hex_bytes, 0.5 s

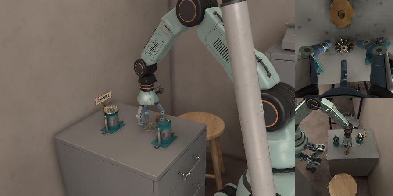R -27 585 1095, 1 100 -1, 29 -1 -96, 72, tips 0 -44 147, 38 22 147, -37 22 147. Base. Camera 624, -3 40 92, 100 6 0

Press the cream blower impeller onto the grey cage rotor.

8017FE8EB8008008007E7800800800800800800800800800800800800
